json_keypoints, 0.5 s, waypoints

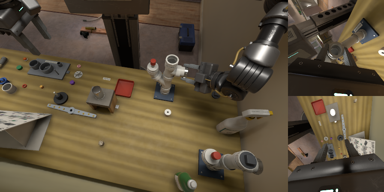R 420 -140 402, 0 0 -100, 98 -18 0, 55. L 367 339 202, -61 -62 -50, 70 -12 -70, 47. Base. Camera 746 179 723, -45 -2 -89, -4 100 -1
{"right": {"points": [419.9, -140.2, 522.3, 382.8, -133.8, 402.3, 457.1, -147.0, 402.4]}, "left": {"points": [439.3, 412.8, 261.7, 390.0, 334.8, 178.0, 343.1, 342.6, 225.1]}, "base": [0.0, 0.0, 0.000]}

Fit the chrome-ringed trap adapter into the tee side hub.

{"right": {"points": [419.9, -139.5, 522.4, 382.8, -133.1, 402.4, 457.1, -146.3, 402.5]}, "left": {"points": [434.1, 390.6, 259.7, 380.9, 313.2, 179.9, 341.9, 319.7, 219.1]}, "base": [0.1, 0.0, 0.002]}
